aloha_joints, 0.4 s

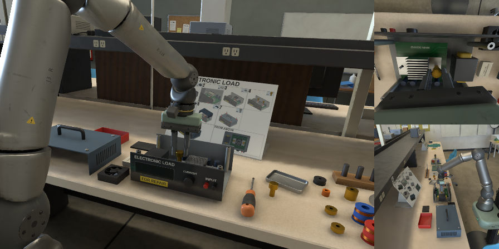R joints 0 14 -22 111 7 57 148, 457 -148 84, 0 1 -100, -10 99 1, 24. Torso joints 443. Base. Camera -194 -362 388, 91 28 -30, 31 -95 6
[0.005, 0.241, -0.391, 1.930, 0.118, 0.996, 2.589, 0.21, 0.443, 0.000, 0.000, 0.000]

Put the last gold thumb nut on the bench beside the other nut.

[0.069, 0.234, -0.313, 1.931, 0.092, 0.992, 2.067, 0.00, 0.443, 0.000, 0.000, 0.000]
